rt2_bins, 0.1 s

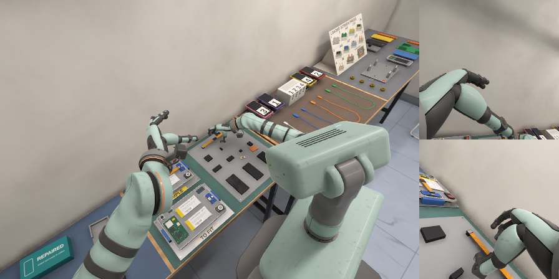R 617 -322 56, 24 42 -88, 90 25 36, 36, tips 13 6 94, 13 73 95, 5 37 62. L 392 45 563, 7 -93 -37, -97 2 -24, 81, tips 13 10 103, 18 -89 104, 3 -89 105. Base. Camera 58 286 942, 48 -49 -73, -76 -64 -7

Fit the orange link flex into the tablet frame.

0 131 123 127 135 137 119 142 128 128 128 128 128 128 128 128 128 128 128 128 128 128 128 0 128 128 128 128 128 128 128 128 128 128 128 128
